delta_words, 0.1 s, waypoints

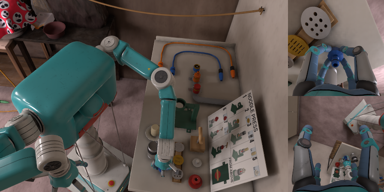R -226 772 266, 0 100 0, 52 0 85, 126, tips 0 -73 123, 72 0 123, 0 72 123, -72 0 123. L 96 1120 460, 0 100 0, -4 0 -100, 34, tips 0 22 123, 23 0 123, 0 -25 123, -24 0 123. Base. Camera 1147, 1 78 63, 100 -1 0

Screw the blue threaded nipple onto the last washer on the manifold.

R away 1 tipaway 0m500500500 L up 4 tipaway 0 close 16t500487495i485500494m500516494r517500493 B499500500
